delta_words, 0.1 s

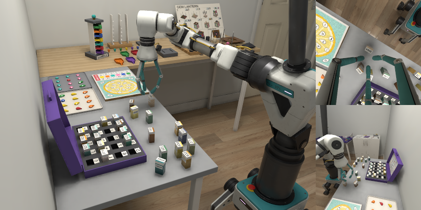R -34 506 1018, 0 100 -1, 41 -1 -91, 30, tips 0 -21 200, 18 10 199, -19 10 200. Base. Camera 594, 1 49 87, 100 -3 0

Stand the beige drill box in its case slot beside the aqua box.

R right 19 down 5 away 26 tipaway 1 close 1t500500500i500500500m501500500 B500500500
